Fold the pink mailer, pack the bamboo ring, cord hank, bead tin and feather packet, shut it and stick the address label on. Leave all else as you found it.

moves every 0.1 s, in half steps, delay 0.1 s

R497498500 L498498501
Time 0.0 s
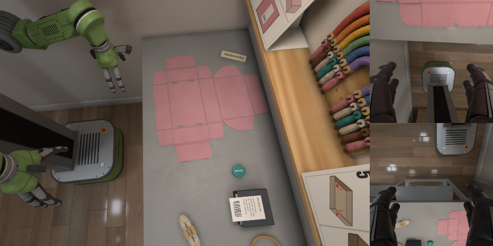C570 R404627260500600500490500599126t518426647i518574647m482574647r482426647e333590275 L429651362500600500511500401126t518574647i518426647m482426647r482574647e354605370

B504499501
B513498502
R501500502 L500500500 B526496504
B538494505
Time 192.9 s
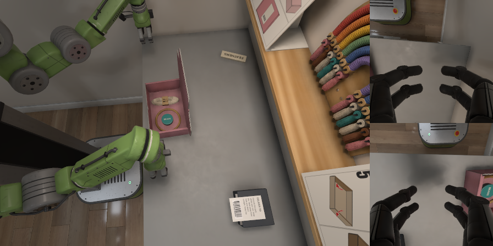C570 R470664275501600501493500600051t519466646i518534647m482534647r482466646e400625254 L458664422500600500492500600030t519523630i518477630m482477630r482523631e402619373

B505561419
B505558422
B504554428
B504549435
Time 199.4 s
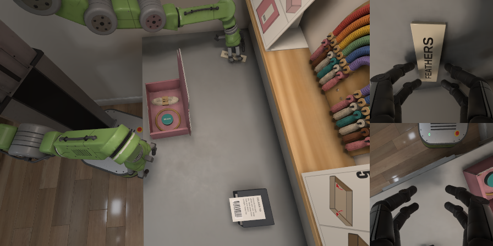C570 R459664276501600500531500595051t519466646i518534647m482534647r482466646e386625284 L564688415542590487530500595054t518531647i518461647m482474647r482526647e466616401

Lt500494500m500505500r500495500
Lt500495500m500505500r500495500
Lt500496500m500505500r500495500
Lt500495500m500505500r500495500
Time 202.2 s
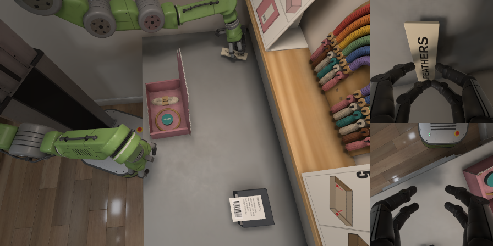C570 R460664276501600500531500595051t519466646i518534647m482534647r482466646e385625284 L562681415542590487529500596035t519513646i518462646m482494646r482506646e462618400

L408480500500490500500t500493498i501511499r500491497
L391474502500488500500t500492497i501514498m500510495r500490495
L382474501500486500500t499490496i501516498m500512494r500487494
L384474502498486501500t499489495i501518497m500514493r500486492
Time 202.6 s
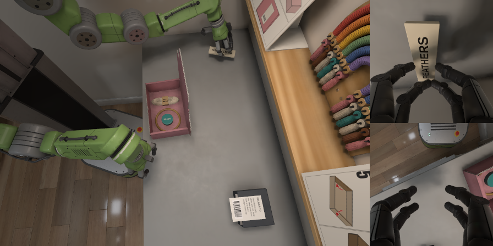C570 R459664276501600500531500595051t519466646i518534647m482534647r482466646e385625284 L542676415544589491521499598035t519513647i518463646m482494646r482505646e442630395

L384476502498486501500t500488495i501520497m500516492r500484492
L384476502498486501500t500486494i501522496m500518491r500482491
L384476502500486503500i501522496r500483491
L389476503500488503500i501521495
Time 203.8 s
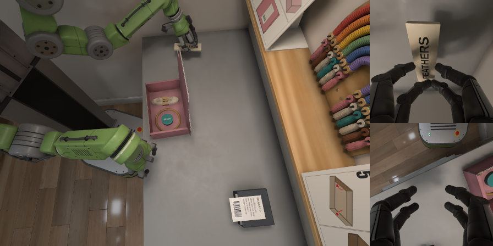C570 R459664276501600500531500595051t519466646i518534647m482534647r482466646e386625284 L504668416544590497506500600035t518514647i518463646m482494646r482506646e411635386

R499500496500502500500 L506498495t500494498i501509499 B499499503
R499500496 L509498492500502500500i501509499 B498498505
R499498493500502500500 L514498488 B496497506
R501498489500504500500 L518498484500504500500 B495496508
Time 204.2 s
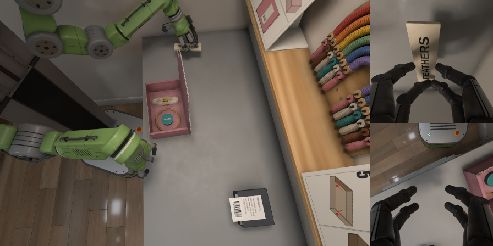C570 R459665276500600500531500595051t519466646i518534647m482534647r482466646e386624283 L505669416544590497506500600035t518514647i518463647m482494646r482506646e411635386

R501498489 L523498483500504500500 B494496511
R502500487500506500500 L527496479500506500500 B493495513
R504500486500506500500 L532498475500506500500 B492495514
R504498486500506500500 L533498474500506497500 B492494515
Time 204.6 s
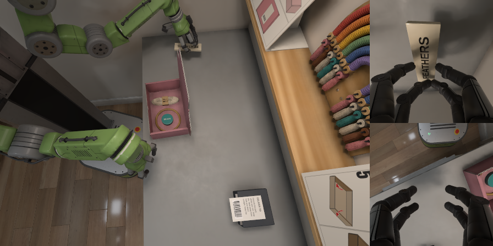C570 R459665276500600500531500595051t519466646i518534647m482534647r482466646e386624282 L505669416543590497506500600035t518514647i518463647m482494646r482506646e410634388

R504498483499508498500 L539498472500506497500 B491493517
R504500480499508498500 L542498469500508500500 B490492519
R505500478502508499500 L545496467500508500500 B489492521
R506498479502508499500 L545496464500508500500t500492497i501512498m500509496r500491496 B488492521
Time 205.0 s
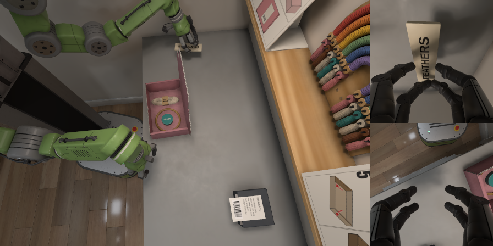C570 R459665276501600500531500595051t519466646i518534647m482534647r482466646e385624281 L505669416543590497506500600035t518514647i518463647m482494646r482506646e409633390

R506498479500510500500 L550498463499510498500t500493497i501511498m500508496 B488491522
R505498478500510500500 L551498461499510498500i501509499m500507497r500493497 B488491523
R506500476500510500500 L554498459502510499500i501510498m500508496r500492496 B487490525
R508500475500510500500 L554496459502510499500t500492497i501513498m500510495r500490495 B486490525
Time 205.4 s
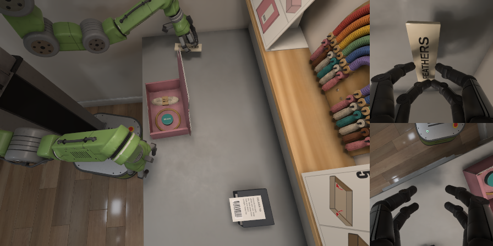C570 R459664276500600501532499595051t519466646i518534647m482534647r482466646e385623280 L505669416543590497506500600035t518514646i518462646m482494646r482506646e408631391

R508498475499510498500 L554496459500510497500t500490496i501515497m500512494r500488494 B486490525
R506498474499510498500 L556496457499510498500t500489496i501518497m500514493r500486493 B487490525
R508500475500510500500 L557498459500510500500t500488495i501520496m500516492r500484492 B487490525
R508500475500510500500 L557498459500510500500t500487495i501522496m500518491r500482491 B486490525
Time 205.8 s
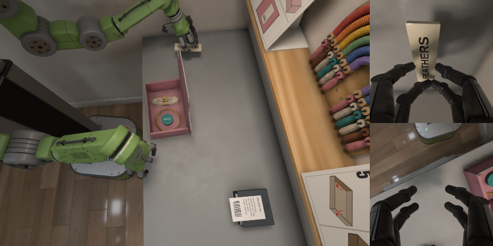C570 R459665276500600500532500595051t519466646i518534647m482534647r482466646e385623278 L505669416543590497506500600034t518513646i518463646m482494645r482505646e407628392

R508498475500510500500 L556498457500510497500i501521496 B486490525
R506498476500510500500 L554496459500510497500i501521496 B487490525
R506498476500510500500 L553494460502510499500t500487494i501521496 B487490525
R506500476499510498500 L553496460500510500500 B487491524
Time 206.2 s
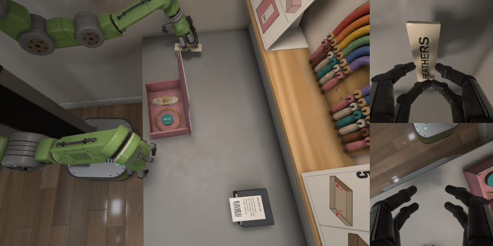C570 R459664276500600500532500595051t519466646i518534647m482534647r482466646e385622276 L505668416544590498506500600034t518513647i518463646m482495645r482505646e406624392

R505500478499508498500 L551498461499510498500 B488491523
R506498479500508500500 L547498465499508498500 B488491521
R507498481500508500500 L544498468500508500500 B489492520
R506498479500508500500 L542496466502508499500 B489493519
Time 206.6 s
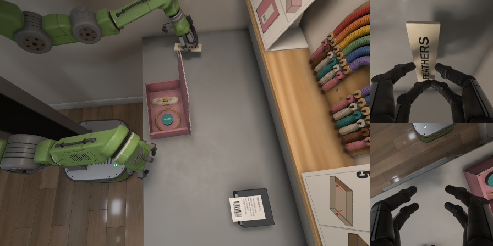C570 R459665276500600500532500595051t519466646i518534647m482534647r482466646e384622274 L505669416543590497506501600034t518513646i518463646m482495645r482505646e405619392

R504498480502508499500 L539496469502506499500 B490493518
R504498483500506500500 L535500473499506498500 B491493517
R502498487499506498500 L532496475499506498500 B492494515
R504500489 L527498479502506499500 B493495513
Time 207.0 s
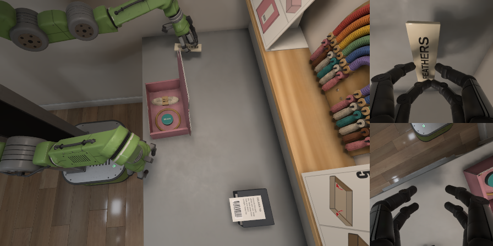C570 R459664276501600500532500595051t519466646i518534647m482534647r482466646e384622273 L505669416544590497506501600034t518513646i518463646m482495645r482505646e404615392

R502500490500504500500 L524498482502504499500t500491497i501515498m500512495r500488495 B494496511
R501498489500504500500 L518498484500504500500t500495498i501509499m500507497r500493497 B495496510
R501498492500504500500 L516496488i501509499 B496497508
R500500494 L511498491i501510499 B497498506
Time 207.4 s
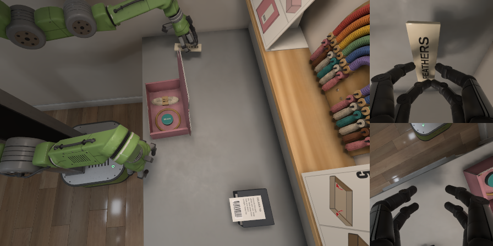C570 R459664276501600500532500595051t519466646i518534647m482534647r482466646e384622272 L505669416543590497506500600035t518514647i518463647m482494646r482506646e404612392

L505498493i501509499 B498499503
R499498498 L500498497
hold
hold
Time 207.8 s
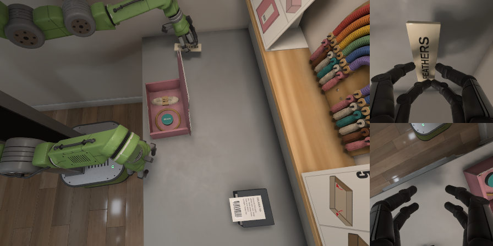C570 R459664276501600500531500595051t519466646i518534647m482534647r482466646e384622272 L505669416544590498505500600035t518514647i518463647m482494646r482506646e404611392

L497498500500502500500
hold
hold
hold
L474498482500498500500
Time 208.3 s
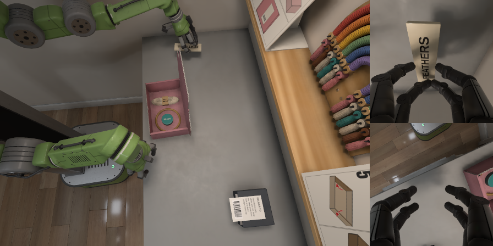C570 R459664276501600500531500595051t519466646i518534647m482534647r482466646e384622272 L505669416544590497506500600035t518514647i518463647m482494646r482506646e404611392

L449496465500496500500
L423498447500494500500t500493498i501511498m500508496r500492496
L410494438500492500500t500492497i501513498m500510495r500490495
L400496430498492501500t500490496i501515497m500512494r500488494
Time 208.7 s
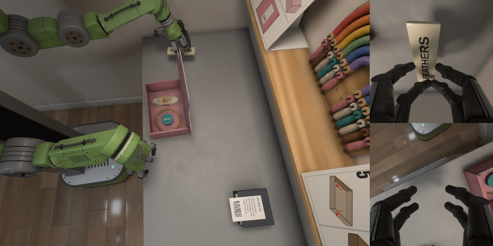C570 R459664276500600500531500595051t519466646i518534647m482534647r482466646e384622272 L491668407544590499502500600035t518514647i518463646m482494646r482506646e390622385

L400496430498492501500t500489495i501517497m500514493r500486493
L402498431500492503500t500488495i501519496m500516492r500484492
L408500429500492503500t500487495i501521496m500518491r500482491
L430498415500492503500i501521496
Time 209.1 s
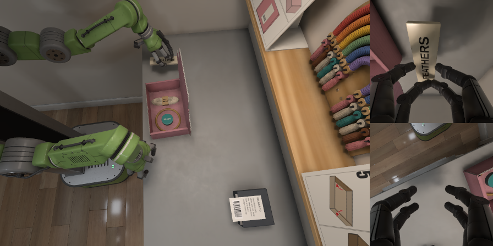C570 R459664276500600500531500595051t519466646i518534647m482534647r482466646e384622272 L472667393544590502496500600034t518513646i518463646m482495645r482505646e371630375

L457496400498492501500i501521496
L490494390498492501500i501521496
L516496386498492501500
L529494386498492501500t500489496i501518497m500514493r500485493
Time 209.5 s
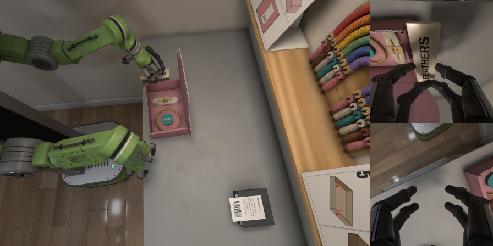C570 R459664276501600500531500595051t519466646i518534647m482534647r482466646e384622272 L468666371544590505490500599034t518513647i518463646m482495646r482505646e366630368

L529494386498494501500t500490496i501516497m500513494r500487494
L529494386500496500500t500492497i501514498m500511495r500489495
L527494387500496500500t500490496i501516497m500513494r500487493
L527496387t500489495i501518496m500515492r500485492
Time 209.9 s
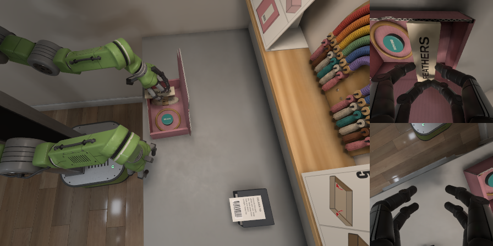C570 R459664276501600500531500595051t519466646i518534647m482534647r482466646e384622272 L475666348542590507485499599035t518513647i518463646m482494646r482505646e375627360

L527508393t500487494i501520496m500517491r500483491
L519544421i501521495
L511576454r500483491
L501578483
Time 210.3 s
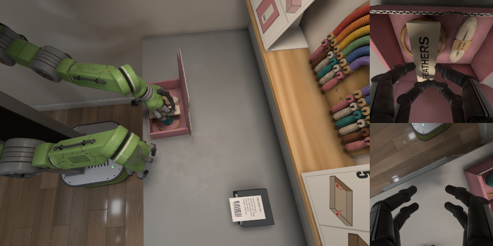C570 R459665275501600500531500595051t519466646i518534647m482534647r482466646e384622272 L479674330542590507485499599034t518513646i518463646m482495646r482505646e381626353

L497558497
L497536503
L497522503t501491496i501515497m500512494r500488494
L497510503t501495498i501509499m500507497r500493497
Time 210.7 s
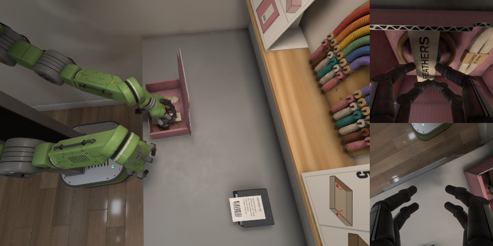C570 R459664275501600500531500595051t519466646i518534647m482534647r482466646e384622272 L479683329542590507485500599034t518513647i518463646m482495646r482505646e380629352

Lt500496499i500507499m500505498r500495498
Lt499498499i500503500m500502499r500498499
Lt499500500i500499500m500500499r500500499
Lm500499500r500501500
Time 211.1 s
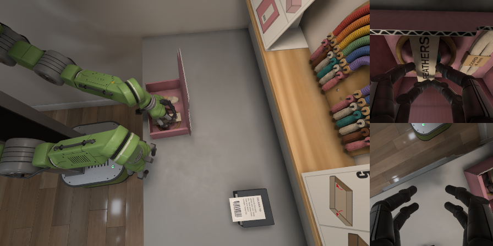C570 R459665275501600500531500595051t519466646i518534647m482534647r482466646e384622272 L479684330543590507485500599037t518515647i518462647m482493646r482507646e380629353

L498498501t500501500i500499500m500499500r500501500
Lt500502500i500498500m500498500r500502500
Lt500508499i500495500m500493500r500507500
Lt501513499i500489500m500481500r500519500
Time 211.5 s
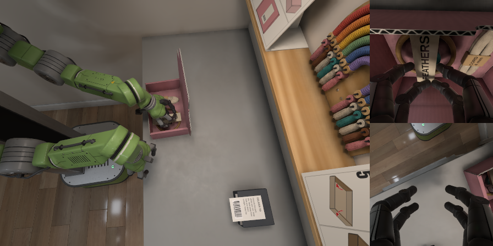C570 R459665275501600500531500595051t519466646i518534647m482534647r482466646e384622272 L479684330543590507485500599042t518518647i518459646m482491646r482509646e380629353

Lt501516500i500485500m500476501r500524501
Lt501514500i500487500m500478501r500522501
Lt500508500i500493500
Li500499500
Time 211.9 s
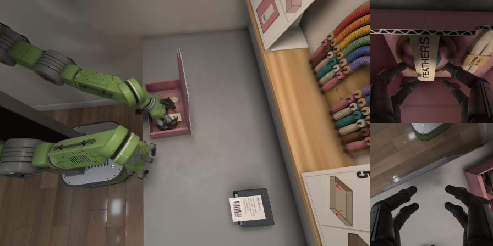C570 R459665275501600500531500595051t519466646i518534647m482534647r482466646e384622272 L479684330543590507485500599074t519535647i518445647m482467647r482533647e380629353

Li500503500
Li500504500
Li500505500
Li500505500
Li500505500
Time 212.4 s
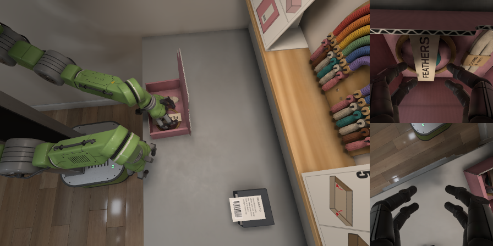C570 R459665275501600500531500595051t519466646i518534647m482534647r482466646e384622272 L479684330543590507485500599071t518536646i518449647m482465647r482535647e380629353

Li500505500
Li500505500
L497498503i500505500
L498498504i500505500
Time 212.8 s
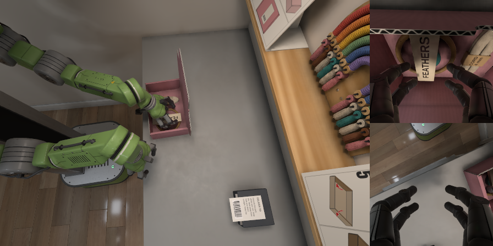C570 R459665275501600500531500595051t519466646i518534647m482534647r482466646e384622272 L479684330543590507485500599065t518536646i518455647m482464647r482535647e380629353

Li500505500
Li500505500
Li500505500
Li500505500
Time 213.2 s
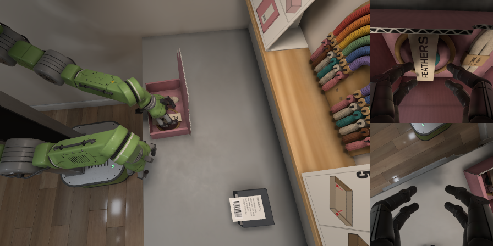C570 R459665275501600500531500595051t519466646i518534647m482534647r482466646e384622272 L479684330543590507485500599059t518536646i518460647m482464647r482535647e380629353

Li500503500
hold
hold
hold
R507490505506486492500t499505501i500495500m500495500r500505501 L497488497
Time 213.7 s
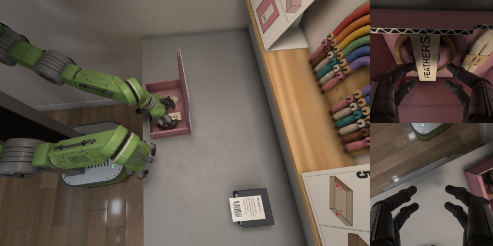C570 R459665275501600500531500595051t519466646i518534647m482534647r482466646e384622272 L479684330543590507485500599056t518536646i518463647m482464647r482535647e380629353

R516482510513470484500 L496472493
R525474513518456474500t500505500i500495500m500495500r500505500 L493450492
R531468515522448470500t500503499i500495499m500495499r500505499 L490432498t500497500i500503500m500503500r500497500
R536464517524444469500t500501500i500498500m500498500r500502500 L487424506500502500500t500492500i500508500m500509500r500495500
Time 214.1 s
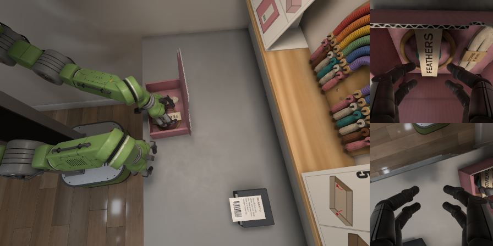C570 R463661278512599511508488599042t518471647i518529647m482529647r482471647e383625270 L479676329543590507485500599056t518536646i518463647m482464647r482535647e380627352

R537466516522442468500 L482424513501508502500t500490500i500511500m500506500r500495500
R536468517524442466500m500501500 L483424517503526503500t500495500i500505500m500505500r500494500
R537466516524442466500 L484424519507544505500t500496500i500505500m500505500r500494500
R538466517525442468500 L489422520508552506500t500499500i500501500m500502500r500498500
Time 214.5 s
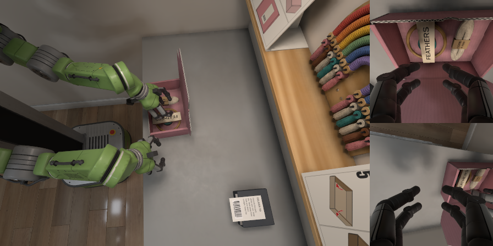C570 R472654282524590535463475589040t518472647i518528647m482528647r482472647e387627267 L476661331543590502498499600039t518527646i518472647m482471647r482530647e378623355

R538466517525442468500 L490424522508554506500t500495499i500508498m500508498r500493498
R538468517525442468500 L490424522508554506500t500499500i500502500m500502500r500498500
R538468517524442466500 L490424522510554505500t500496499i500506498m500506498r500493498
R538468517524442466500 L493422522510554505500t500501501i500498501m500498501r500501501
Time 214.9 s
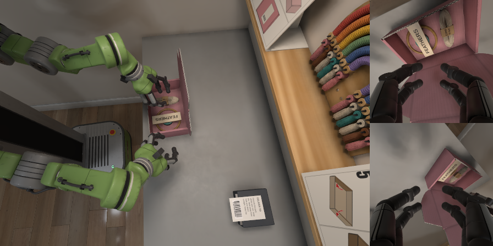C570 R480647286522576561425474561040t518472647i518528647m482528646r482472647e397625261 L473645335539592492535493593031t518524646i518477646m482476646r482525646e380616358

R538468517524444466500 L496422520508556506500r500501500
R540468519525444468500 L510424512508556506500
R542474522524444469500 L524428503508554506500t500501500m500499500e562436502
R545484528524446469500 L536432493508554506500
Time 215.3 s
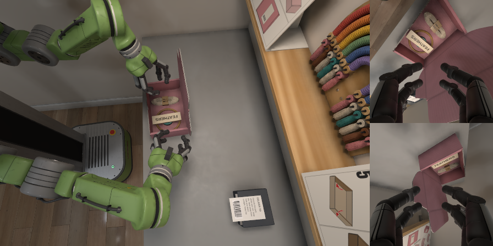C570 R489640290508560580403487520040t518472647i518528647m482528646r482472647e412617257 L474630337531594484569490572033t518524647i518475647m482475647r482525646e389605359

R541496533521454472500 L543436489508554506500
R534504539511472482500 L546436487508554503500
R525514544 L547440484507552502500
R513522549 L549454474505548503500
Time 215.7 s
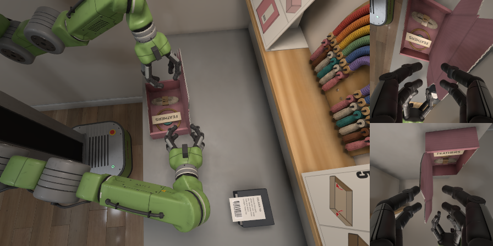C570 R497640297493549587400501492040t518472647i518528647m482528646r482472647e425608258 L484618334519596481591490540034t518525647i518475647m482475647r482525646e404588358

R503526550499502498500 L552474463505542503500
R498526549 L551504459503526500500
R495528549 L544528462
R495526549 L527546477
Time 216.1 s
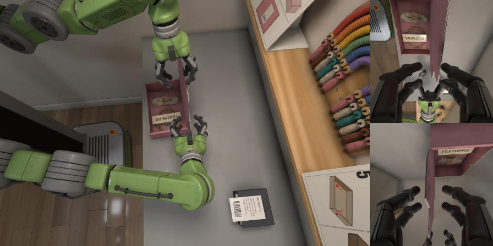C570 R499645307494550587400502492040t518472647i518528647m482528646r482472647e425612263 L494615327511597480599492515034t518525647i518475647m482475647r482525646e416577353

R492526549 L511550491
R493518541 L500544500
R494512526 L496528501
R495504512 L496514501
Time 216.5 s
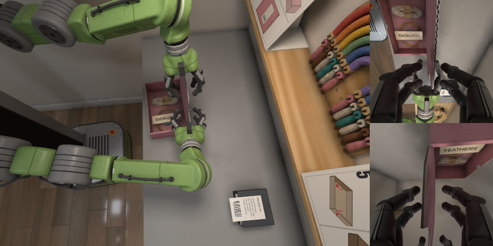C570 R498650316494550586400502492040t518472647i518528647m482528646r482472647e424615266 L497624325512597479598491516034t518525647i518475647m482475647r482525646e416583352

R495500504
hold
hold
hold
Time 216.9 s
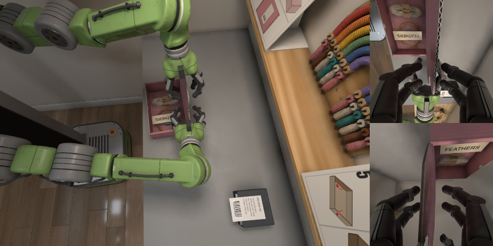C570 R498651316494550587400502493040t518472647i518528647m482528646r482472647e424615267 L497625324512597480598491516034t518525647i518475647m482475647r482525646e416584352

hold
L494498502
R494496505 L493498504
hold
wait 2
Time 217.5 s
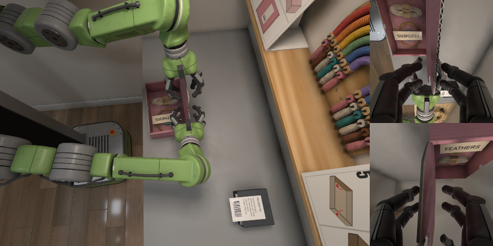C570 R498650317494550586400502493040t518472647i518528647m482528646r482472647e424615267 L497625325513597479598491516034t518525647i518475647m482475647r482525646e416584353

R497498500500496500500
R497498500500494500500t500504500i500497500m500497500r500504500
Rt500506500i500495500m500495500r500506500
Rt500506500i500495500
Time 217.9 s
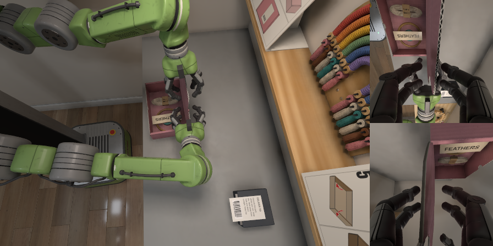C570 R498651317492550586401502490037t518474647i518527647m482527646r482474647e426613267 L497625325512597479598491516034t518525647i518475647m482475647r482525646e416584353

Rt500506500i500495500m500495500r500506500
Rt500506500i500495500m500495500r500506500
Rt500506500i500495500m500495500r500506500
Rt500506500i500495500m500495500r500506500
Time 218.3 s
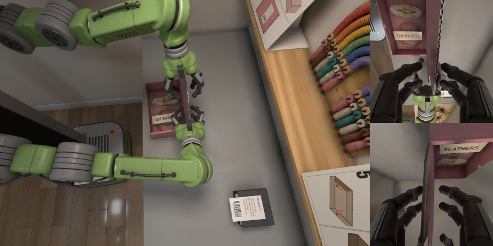C570 R498650317492550586401502490023t518482647i518521647m482521646r482481647e425613267 L497625325512597479598491516034t518525647i518475647m482475647r482525646e416584353

Rt500506500i500495500m500495500r500506500
Rt500506500i500495500m500495500r500506500
Rt500506500i500495500m500495500r500506500
Rt500506500i500495500m500495500r500506500
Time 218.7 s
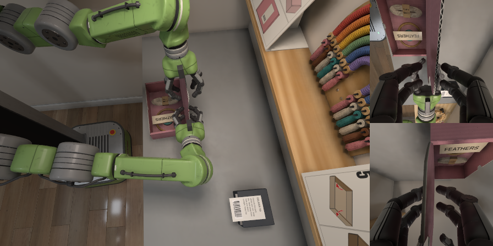C570 R498651317492550586401502490010t518489647i518515647m482515646r482488647e425613267 L497625325512597480598491516034t518525647i518475647m482475647r482525646e416584353

Rt500506500i500495500m500495500r500506500
Rt500500499i500495500m500495500r500506499
Ri500494500m500495500
Rt500502499i500498499m500499499r500502499
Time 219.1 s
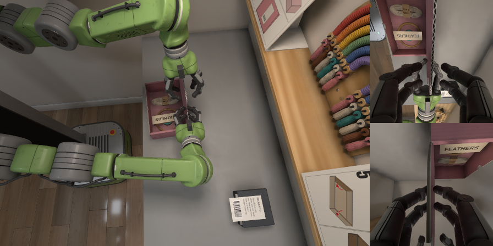C570 R498650317492550586401502490001t518493647i518510647m482511647r482494647e425613267 L497625325512597480598491516034t518525647i518475647m482475647r482525646e416584353

Rt500513495i500486492m500486493r500515492
Rt500522490i500473484m500474485r500528483
Rt500526484i500465476m500466477r500536475
R496498501500498500500t500524485i500465477m500466478r500534476 L493496501
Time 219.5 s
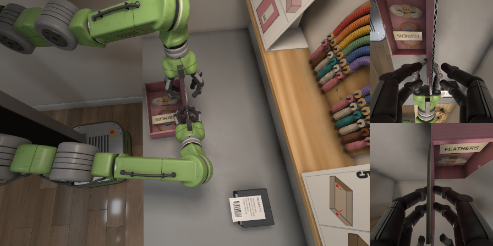C570 R498651317492550586401501490000t518496646i518509646m482509646r482496646e425613267 L497625325512597479598491516034t518525647i518475647m482475647r482525646e416584353

R493498501500496500500r500533477 L476492500
R490496501499494498500 L456490495500498500500
R487496500500494494500 L438494492
R484498500502492490500 L428500490
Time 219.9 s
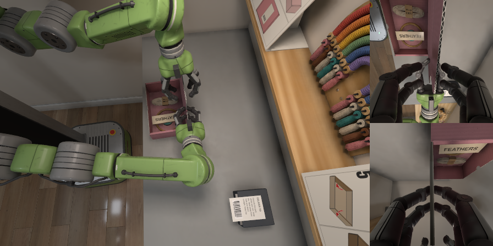C570 R497651317490550586401502487000t518496646i518509646m482508645r482496646e426612267 L492624324513597480598490517034t518525647i518475647m482475647r482525646e410589352

R480498498503494485500 L424512489
R479498497503498482500m500467479r500532478 L426522490501500502500r500499500
R479498500503500482500r500530479e482526497 L431532490t500496499r500498500e455550499
R482498500503502482500e467534499 L438540492t500494499i500505499m500504499r500496499
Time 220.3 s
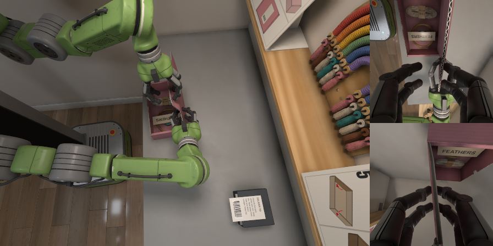C570 R494651316492550586402513483000t518496646i518508646m482511646r482499645e420619267 L478626322515597480598489518038t518529647i518475647m482475647r482527647e399598352

R483498499504502480500i500466478m500464478r500527481e466540497 L447550493t500491498i500510498m500509498r500491498
R483498499506502482500e469542498 L455558494e483528502
R485496497504502483500e486518499 L465558496t500498500i500496501m500497501r500502501e474540504
R486496499504502483500e472528498 L472560498e489528502
